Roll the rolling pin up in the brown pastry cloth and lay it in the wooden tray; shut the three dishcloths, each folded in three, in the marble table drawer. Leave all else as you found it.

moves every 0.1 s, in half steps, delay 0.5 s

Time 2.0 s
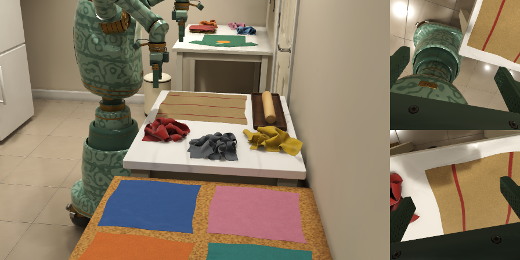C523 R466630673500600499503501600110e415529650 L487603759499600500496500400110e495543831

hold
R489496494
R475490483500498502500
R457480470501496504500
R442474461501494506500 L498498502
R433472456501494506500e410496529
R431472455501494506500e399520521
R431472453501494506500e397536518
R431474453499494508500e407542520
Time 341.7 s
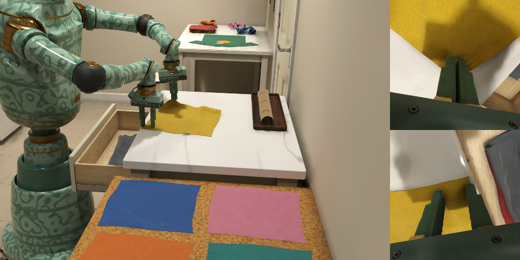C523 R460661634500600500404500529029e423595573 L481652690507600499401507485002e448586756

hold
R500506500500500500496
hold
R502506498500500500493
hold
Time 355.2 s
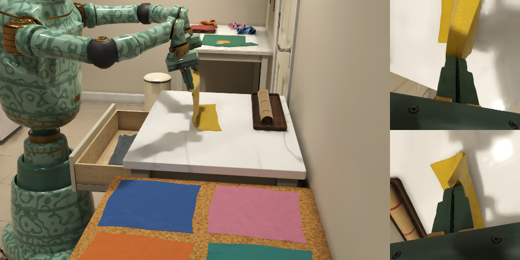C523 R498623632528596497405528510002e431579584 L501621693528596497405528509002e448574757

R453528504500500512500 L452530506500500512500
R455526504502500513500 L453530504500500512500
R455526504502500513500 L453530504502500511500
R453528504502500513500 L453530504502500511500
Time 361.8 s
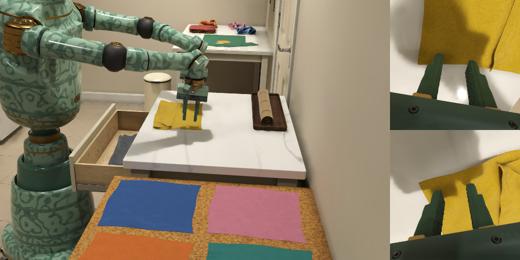C523 R499654634493600500400493505030e436588608 L500653698492600501400492505030e450587745

hold
L498498500
R498498500500500500503
R498502500 L498502502
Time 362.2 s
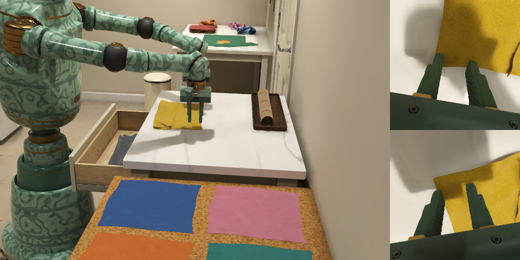C523 R503655634500600500400500505030e436589610 L504655698499600500400499505030e450588745

R498506500 L498506500500500500503
R498512500 L500512500
R498514500500502498503 L500514500
R498512500 L500514502
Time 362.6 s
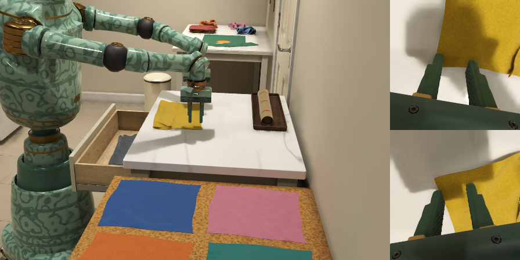C523 R504655634500600500400500505030e436589610 L504655698500600501400500505030e450588745

R498510498 L500510502498500500503
R498508498 L500508502
R500506500 L500506502
hold
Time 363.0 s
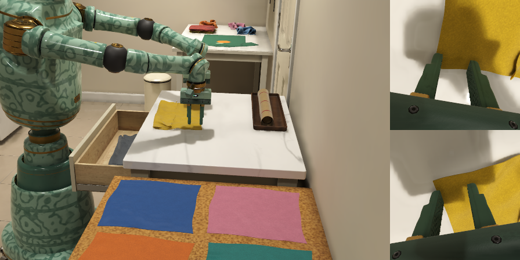C523 R503658634500600500400500505036e436590611 L504657699500600501400500505033e450589744

hold
hold
hold
R498500500
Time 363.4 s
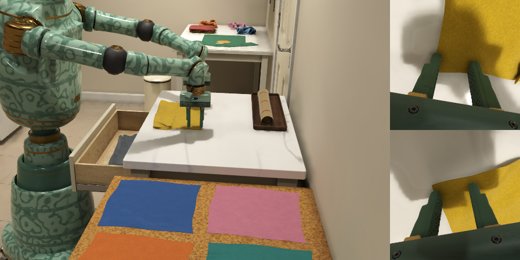C523 R503660634500600500400500506036e436591610 L505660699500600500400500505036e450590744

R498502500 L500502500
R498504500 L500504500
R500504500 L498506500
R500504500 L498506502
R498504500 L500504502
L500506500
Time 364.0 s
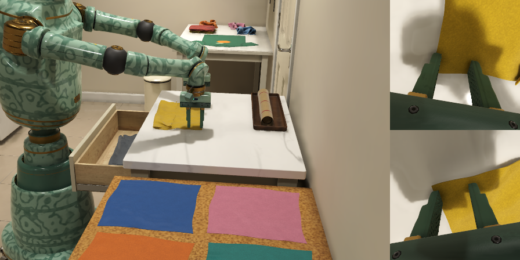C523 R503660634500600500400500506036e436591611 L505660699500600500400500505036e449590744

R500506500
hold
hold
R500504500500500500497 L500506500502500500497
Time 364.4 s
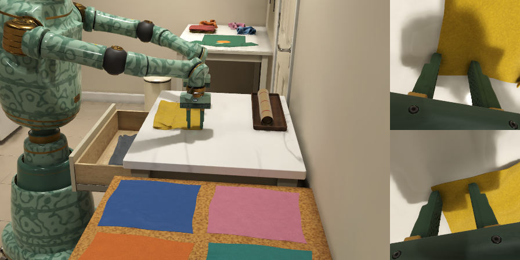C523 R503661634500600500400500506036e436592612 L505661699500600499400500505036e449591744

R498504500 L498506502
R498506500500500500497 L496506501500500500496
R496506499 L496506501
R496504499500500500496 L496504501500500500496
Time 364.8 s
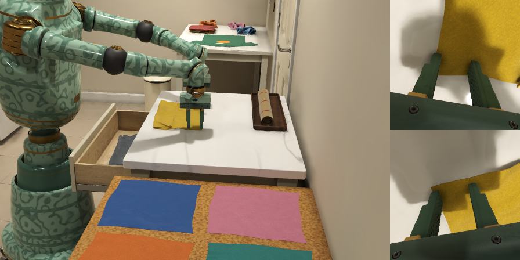C523 R503661634500600500400500506036e436592612 L505661699500600499400500505036e449591744

R496504499 L494506501
R496506499500500500496 L496506501500500500497
R494506501 L494506501
R494504501500500500497 L496504501500500500496
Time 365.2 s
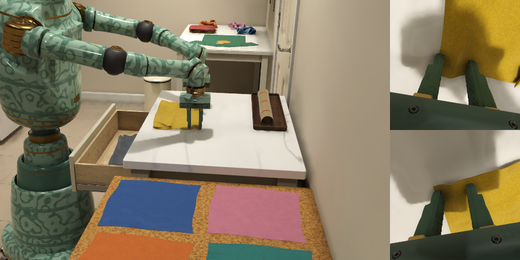C523 R503661634500600500400500506030e436592611 L504661699500600500400500505029e449591744

R494504499 L496506501
R496506499500500500496 L496506501502500500497
R496506499 L494506501
R496506499500500500497 L494506501500500500496
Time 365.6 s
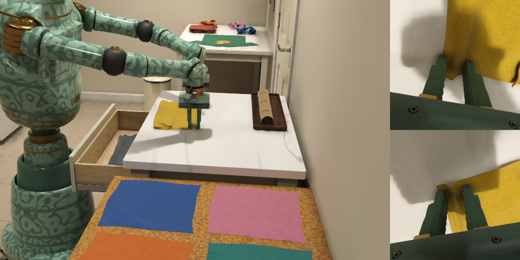C523 R502661634500600500400500506022e436592610 L504661699500600500400500505022e449591745

R494506499
R494504499500500500497 L496506501500500500497
R494506499 L494506501
R496506499500500500497 L494506501502502500497
